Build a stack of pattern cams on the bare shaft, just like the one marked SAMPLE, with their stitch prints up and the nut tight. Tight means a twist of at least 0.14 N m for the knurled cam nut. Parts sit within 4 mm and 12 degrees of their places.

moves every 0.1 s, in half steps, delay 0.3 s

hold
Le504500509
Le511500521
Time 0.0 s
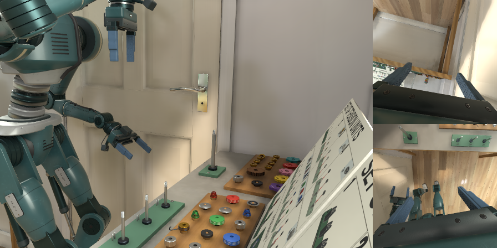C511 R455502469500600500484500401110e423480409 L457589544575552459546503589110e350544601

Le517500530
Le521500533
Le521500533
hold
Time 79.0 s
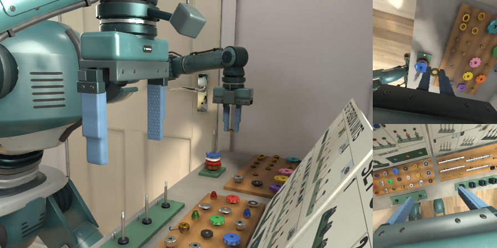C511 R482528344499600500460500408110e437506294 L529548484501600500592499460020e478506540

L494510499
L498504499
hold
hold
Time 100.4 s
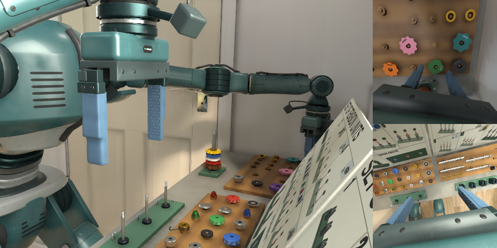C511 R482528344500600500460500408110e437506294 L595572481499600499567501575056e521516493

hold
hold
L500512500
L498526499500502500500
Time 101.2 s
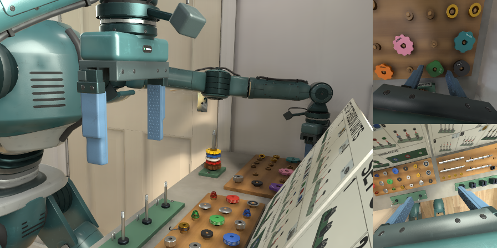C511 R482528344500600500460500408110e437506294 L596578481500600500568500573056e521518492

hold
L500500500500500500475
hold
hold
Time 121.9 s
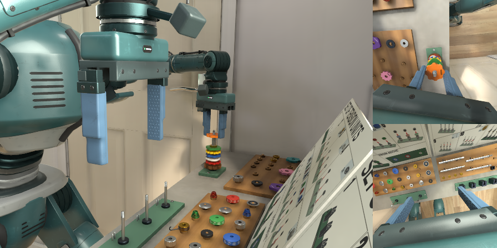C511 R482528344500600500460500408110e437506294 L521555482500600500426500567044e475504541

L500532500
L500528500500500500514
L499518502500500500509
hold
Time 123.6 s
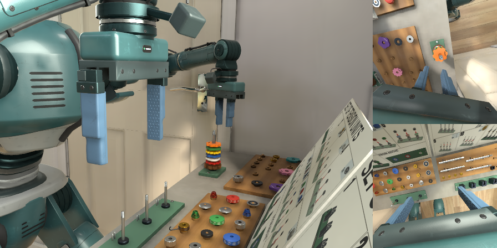C511 R482528344500600500460500408110e437506294 L533549487500600499444501583031e480505539

L613552545501562498500
L611552546501560498500e559520459
L596558539501552498500
L577560532502542497500
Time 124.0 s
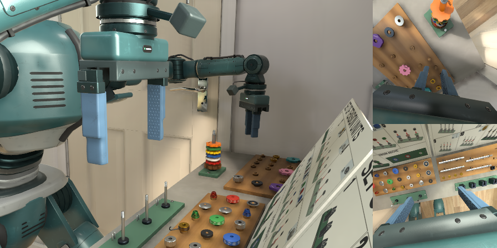C511 R482528344500600500460500408110e437506294 L557559497499600499485501599031e491510533

L545550519501524498500
L518532509501510498500
L503516502
L500508500
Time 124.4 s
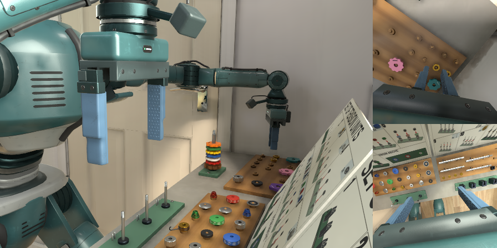C511 R482528344500600500460500408110e437506294 L573571503499600499515501599031e501514525

hold
hold
hold
L499512502
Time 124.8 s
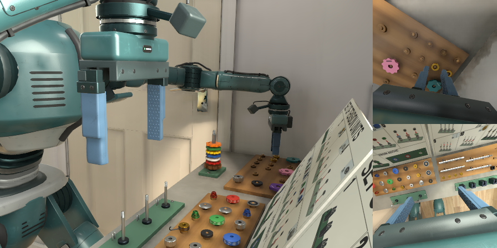C511 R482528344500600500460500408110e437506294 L573573503500600500516500599031e501514525

L499526502
L497532501
L498528499
L500518500
hold
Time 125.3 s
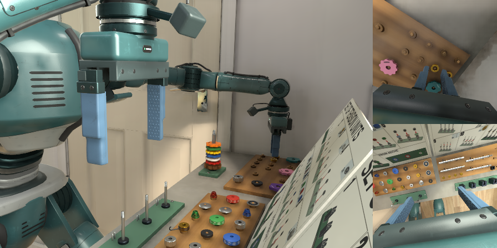C511 R482528344500600500460500408110e437506294 L573576503500600500515500599031e501515525

hold
L500500500500500500478
hold
hold
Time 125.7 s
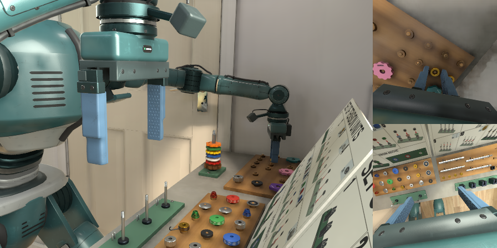C511 R482528344500600500460500408110e437506294 L573579503500600500515500599031e501516524

hold
hold
hold
L498478499
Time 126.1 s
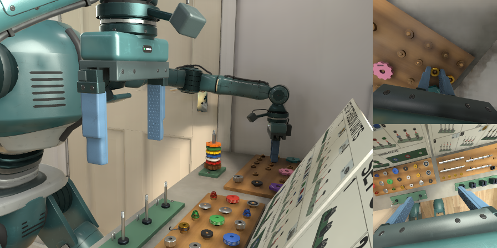C511 R482528344500600500460500408110e437506294 L573579503500600500515500599021e501516524

L490454496500508500500
L466440486498534499500
L436440474500564500500
L415442466500586500500
L404446461499596502500
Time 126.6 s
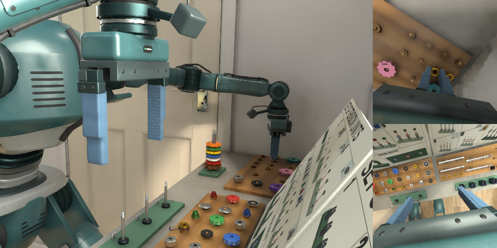C511 R482528344499600500460500408110e437506294 L571573503500600500520500598021e499514527

L401448459498600503500
L401446459498600503500
L401446459499600502500
L401446459499600502500
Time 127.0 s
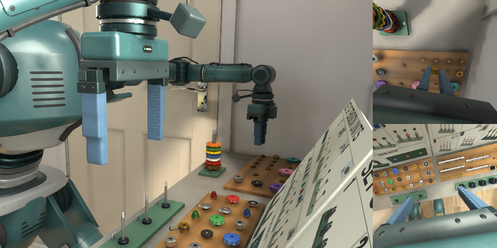C511 R482528344499600500460500408110e437506294 L554561495501600500574499567021e488508535

L402448460499598502500
L412456464499590502500
L434484473499566502500
L458510483500540504500
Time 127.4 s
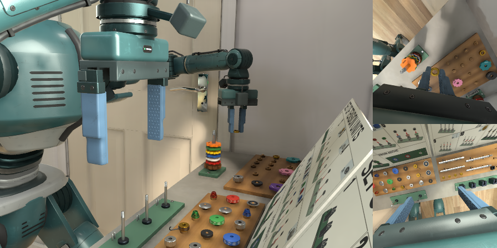C511 R482528344499600500460500408110e437506294 L533550487501600500600499502021e479504540

L481518493501518503500e497506505
L495510497499506502500
L501502498
L500502500500500500500
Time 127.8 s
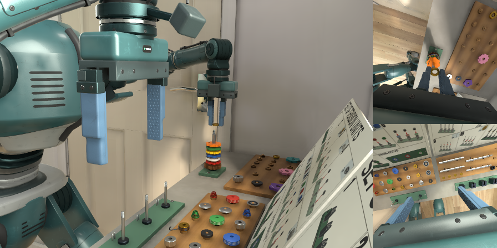C511 R482528344499600500460500408110e437506294 L521548482500600500592500461021e476503541

hold
hold
hold
hold
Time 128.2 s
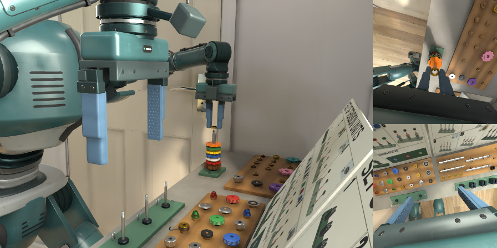C511 R482528344500600500460500408110e437506294 L521549482500600500592500460021e476504541

L500504500
L500508500
L500510500
L500510500
L500510500
L500510500
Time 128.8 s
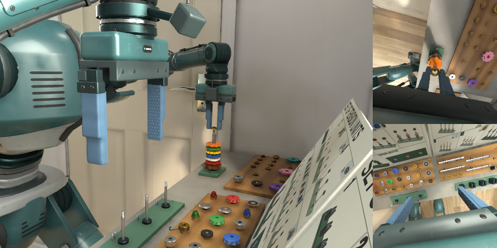C511 R482528344500600500460500408110e437506294 L521550482500600500592500460021e475504541

L500510500
L500510500
L500510500
L500510500
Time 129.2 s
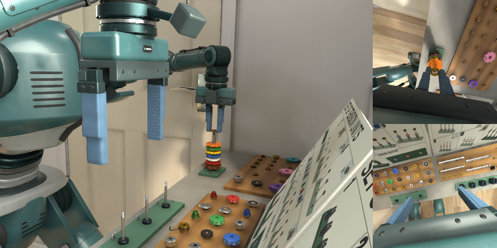C511 R482528344500600500460500408110e437506294 L521552482500600500592500460021e475504541

L500510500
hold
L500502500
hold
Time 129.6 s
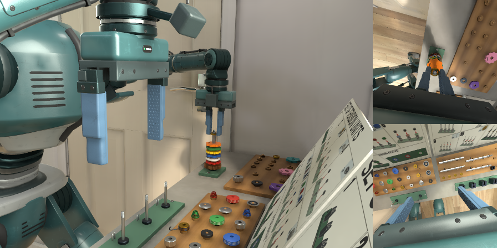C511 R482528344500600500460500408110e437506294 L521554482500600500592500460021e475504541

hold
L500510500
L500520500
L500524500
L500522500500500500515
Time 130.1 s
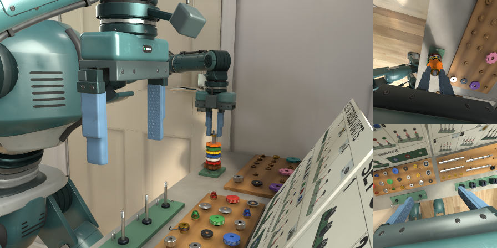C511 R482528344500600500460500408110e437506294 L521555482500600500592500460021e475504541

L500514500500500500509
hold
hold
hold
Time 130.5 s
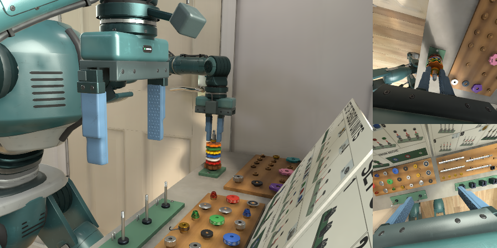C511 R482528344500600500460500408110e437506294 L521559482500600500592500460029e475504541

hold
L500478500
L500454500
L505434496
L512432489500496500526
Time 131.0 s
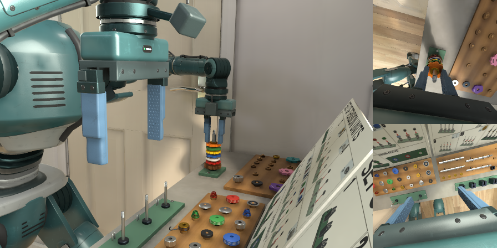C511 R482528344500600500460500408110e437506294 L521559482500600500592500460030e475504541

L531462470500488500500
L551502449500480500500
L567534431500472500500
L575546422500468500500
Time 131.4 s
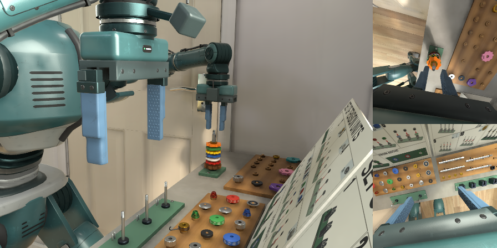C511 R482528344500600500460500408110e437506294 L524546479500600500593500463039e481505539

L580550418500468500500e592528425
L583552417501468498500
L584550416501466498500
L580552418501468498500
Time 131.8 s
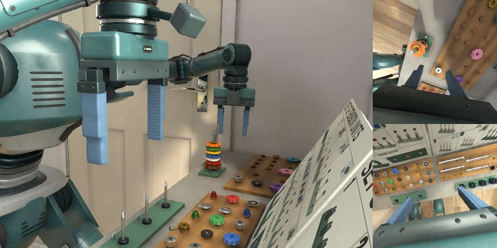C511 R482528344500600500460500408110e437506294 L539554463499600500599501484056e500511526

L570558430499472497500
L555562447499478497500
L531550470499486497500
L512530489
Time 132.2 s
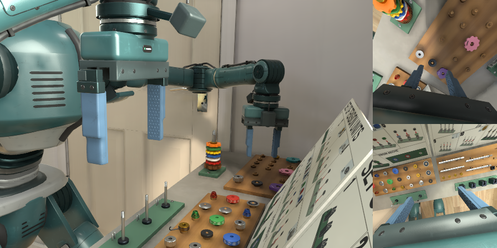C511 R482528344500600500460499408110e437506294 L554563448499600500600501504056e514517509

L503514499
L502508501
hold
hold
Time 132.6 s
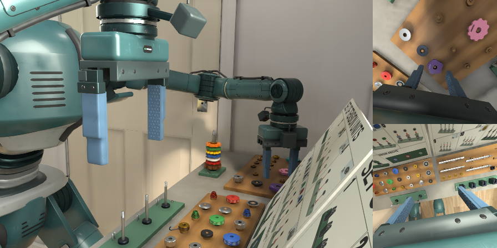C511 R482528344500600500460500408110e437506294 L559572443500600500599500513056e516521504

hold
L500512500
L500526500
L499532497
L501528498
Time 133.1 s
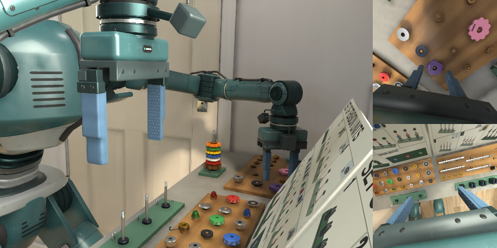C511 R482528344500600500460500408110e437506294 L560573443500600500599500513056e516521504

L500518500
hold
hold
L500500500500500500475
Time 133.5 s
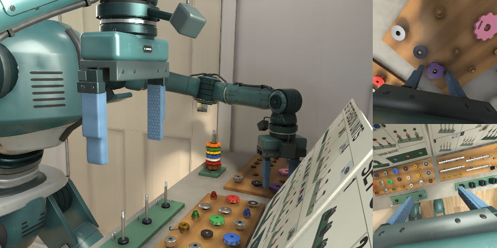C511 R482528344500600500460500408110e437506294 L560579443500600500599500513056e515523504

hold
hold
hold
hold
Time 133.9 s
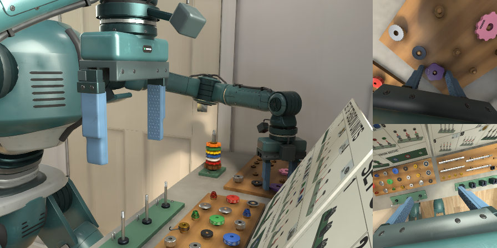C511 R482528344500600500460500408110e437506294 L560579443500600500599500513045e515523504

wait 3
L499480502
L494458506500502500500
L476438527500510500500
L453432548502520501500
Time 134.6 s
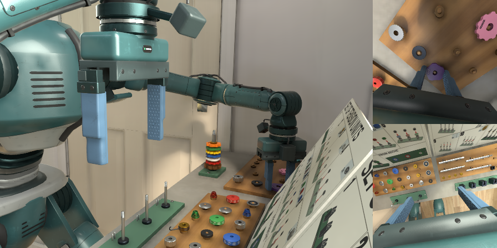C511 R482528344499600500460500408110e437506294 L559578443500600500599500513042e515523504

L435432566501526503500e459458573
L427436575499530502500e444460581
L422438579499532502500e433466581
L422438579501532503500
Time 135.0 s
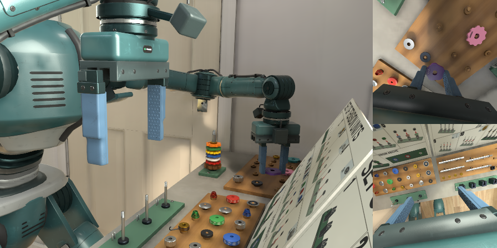C511 R482528344499600500460500408110e437506294 L553566450501600500600499503042e510516514

L423438577501530503500
L423440577501530503500
L428446573499528502500
L436460564499526502500e420480544
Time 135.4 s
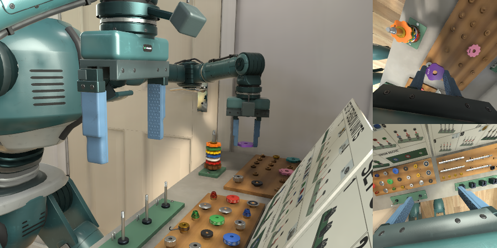C511 R482528344500600500460500408110e436505294 L537553466501600500598499481042e495509531

L456496543502518501500e438490532
L476528523502510501500e461494518
L491532511e480496509
L496518502
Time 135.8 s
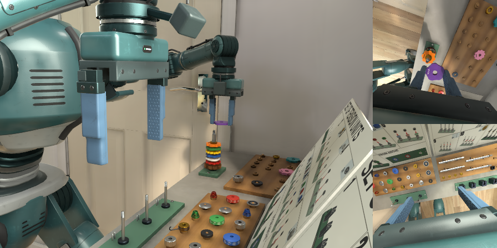C511 R482528344500600500460500408110e437506294 L523544480501600500593499462042e478504540

L500504500
hold
hold
hold
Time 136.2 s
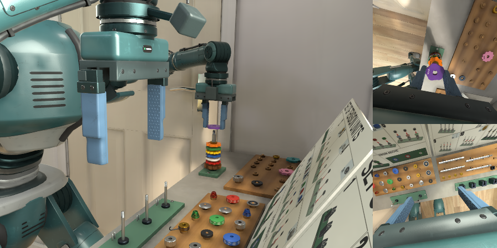C511 R482528344500600500460500408110e437506294 L521549482500600500592500460042e476504541

L502502501
L502506501
L502508501
L500510500
L500510500
L499510502
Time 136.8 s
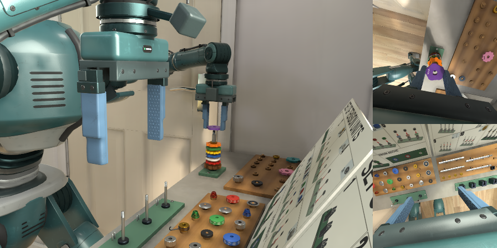C511 R482528344500600500460500408110e437506294 L521550482500600500592500460042e476504541

L500510500
L500512500
L500512500
L498510499
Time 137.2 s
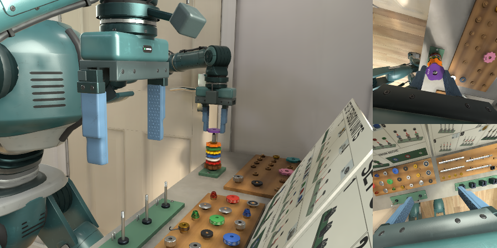C511 R482528344500600500460500408110e437506294 L521552482500600500592500460042e475504541

L498510499
L500508500
hold
hold
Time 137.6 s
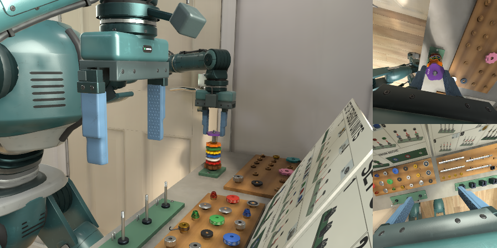C511 R482528344500600500460500408110e437506294 L521554482500600500592500460042e475503541

hold
L500508500
L500516500
L500518500
L500516500498500499514
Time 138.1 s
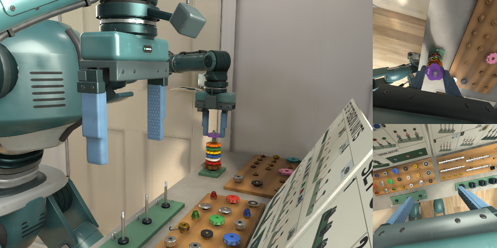C511 R482528344500600500460500408110e437506294 L521555482500600500592500460042e475503541

L500510500500500500509
L500504500500500500500
hold
hold
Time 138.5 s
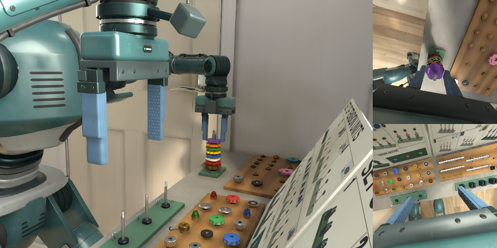C511 R482528344500600500460500408110e437506294 L521559482500600500592500460051e475503541

hold
L500476500
L502450501
L510434504500496500500
L523438512500488500483
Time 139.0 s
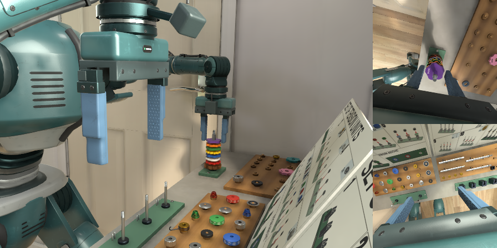C511 R482528344499600500460500408110e437506294 L521557482500600500592500460051e475503541

L556474528500470500500
L587516545500454500500
L606542557502446501500
L613548561502442501500
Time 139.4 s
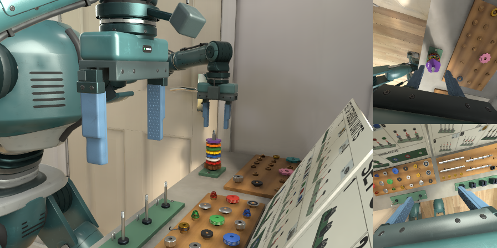C511 R482528344500600500460500408110e437506294 L526546485501600500595499470039e477504541

L614548562501440498500
L616548563501438498500
L616548563501438498500
L613550561502440497500e566520454
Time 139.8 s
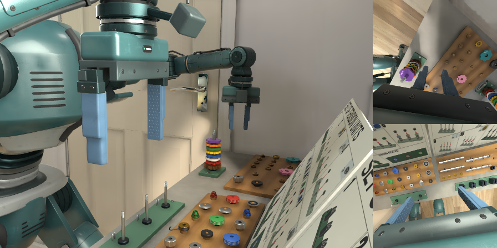C511 R482528344500600500460500408110e437506294 L546553496499600500600501505034e486507537

L598556555504448498500
L579558543504460498500
L546550524501476498500
L519532512
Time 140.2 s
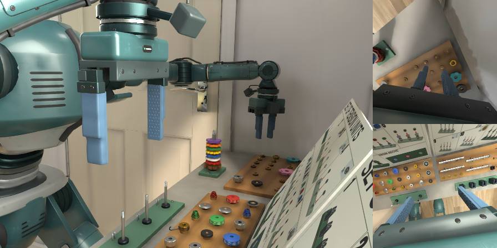C511 R482528344500600500460500408110e437506294 L572565510499600499586501550034e499512527

L504516505
hold
L501502498
hold
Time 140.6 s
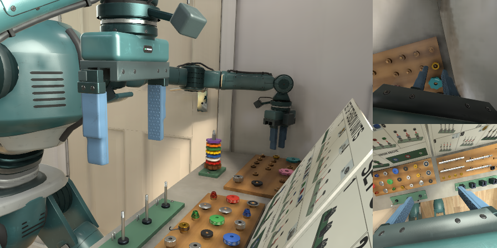C511 R482528344500600500460500408110e437506294 L578572513499600499581501559034e503515523

hold
hold
L499514502
L499526502
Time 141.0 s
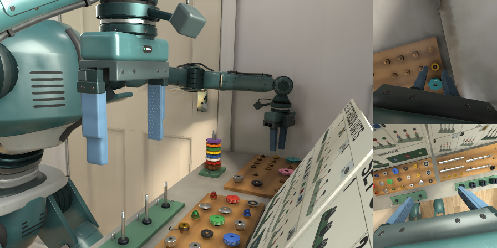C511 R482528344500600500460500408110e437506294 L578573513500600499581500559034e503515523

L499532502
L500528500
L498518499
hold
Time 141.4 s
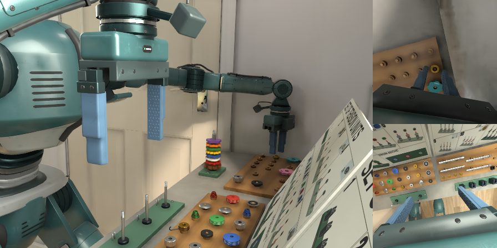C511 R482528344500600500460500408110e437506294 L578577513500600499581500559034e503516523

L500500500501500498500
L502500501501500498475
L500500500
hold
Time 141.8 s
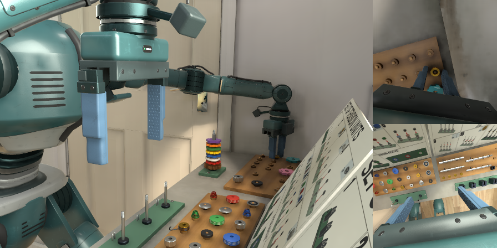C511 R482528344500600500460500408110e437506294 L578579513500600500581500559034e503517523

hold
hold
hold
hold
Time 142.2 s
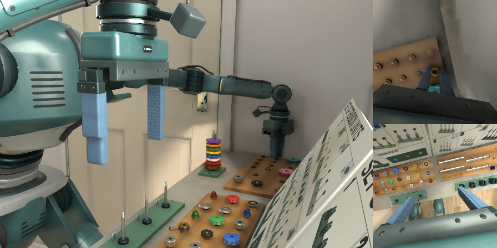C511 R482528344500600500460500408110e437506294 L577579513500600500581500559021e503517523

hold
L498476499
L492454495500504500500
L462440478500520500500
L429442463499538502500
L406442450499550502500
L396446444499554502500
